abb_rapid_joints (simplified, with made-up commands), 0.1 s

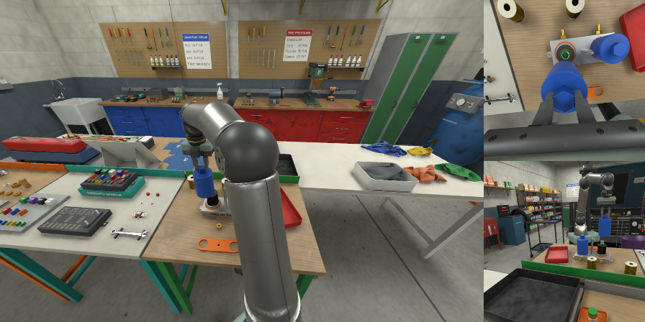R joints 12 18 7 83 -2 79 -144, 550 -54 307, 0 0 -100, -64 -77 0, 31. Torso joints 512. Base. Camera 7 102 694, 70 -46 -55, -54 -84 0
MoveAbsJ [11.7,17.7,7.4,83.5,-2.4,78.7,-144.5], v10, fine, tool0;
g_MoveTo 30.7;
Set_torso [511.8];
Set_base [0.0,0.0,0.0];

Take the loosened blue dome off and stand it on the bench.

MoveAbsJ [9.1,14.9,7.0,92.9,-1.7,72.5,-133.1], v400, fine, tool0;
g_MoveTo 0.0;
